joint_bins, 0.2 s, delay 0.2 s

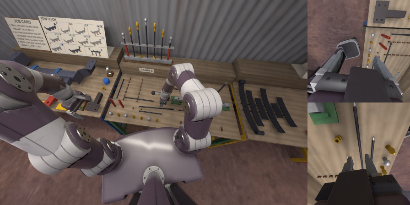R joints -1 25 64 73 29 14 76, 420 -159 107, 8 12 -99, -97 23 -5, 38. L joints 26 7 9 123 0 41 37, 331 320 361, 0 0 -100, 89 -46 0, 94. Torso joints 764. Base. Camera 6 -12 902, 48 -9 -87, -19 -98 0

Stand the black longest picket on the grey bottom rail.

128 127 129 128 130 128 128 102 128 128 128 128 128 128 128 255 128 128 128 128
